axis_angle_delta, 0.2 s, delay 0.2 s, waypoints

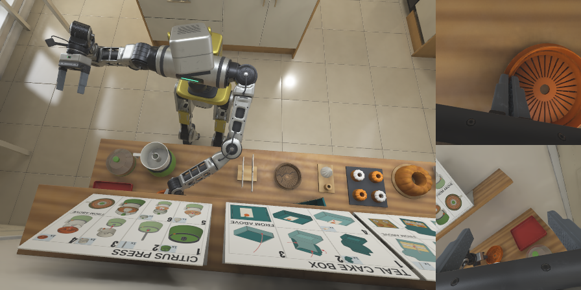R 308 -385 488, 94 2 -33, -9 -94 -32, 110. L 613 28 32, 40 -4 -91, -10 -99 0, 3. Base. Camera 627 251 1222, -31 -8 -95, -24 97 0

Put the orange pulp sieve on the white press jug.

right position: -0.1 -0.1 0.0
left position: -0.3 0.2 1.8; rotation: -0.38 0.52 -0.77 0.6; gripper: 0.0
base: 0.0 0.0 0.0
